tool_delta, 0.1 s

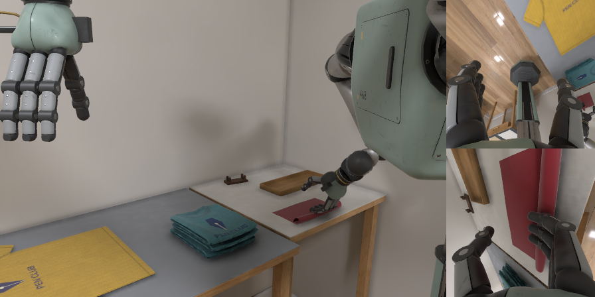R 317 479 1165, -41 75 52, 47 67 -58, 60, tips 0 -57 145, 23 21 146, 0 21 146, -23 21 147. L -225 81 492, 0 100 0, 5 0 100, 126, tips 0 76 145, 23 -74 147, 0 -74 147, -23 -74 147. Base. Camera 521, 0 24 97, 100 0 0

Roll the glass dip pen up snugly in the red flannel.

R500510492498500500501t500500500i500501500m500500500r500500500 L500500500500500500500 B500500500
